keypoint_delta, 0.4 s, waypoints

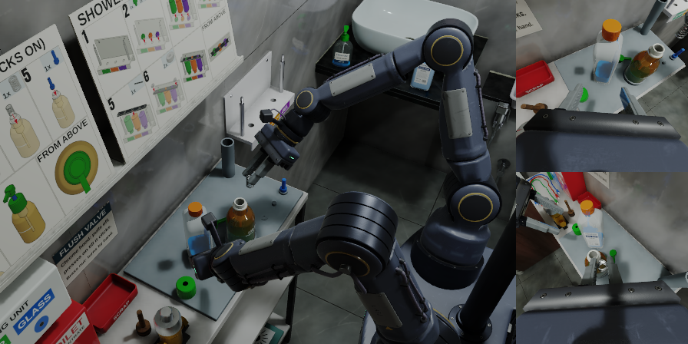R -6 898 893, -63 70 -33, -46 1 89, 18. L -94 949 700, -29 71 64, 91 -1 42, 70. Base. Camera 1098, 1 70 71, 100 -1 0

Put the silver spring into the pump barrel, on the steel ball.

R498501495497499505501499497 L500500500504500502496500498 B500500500
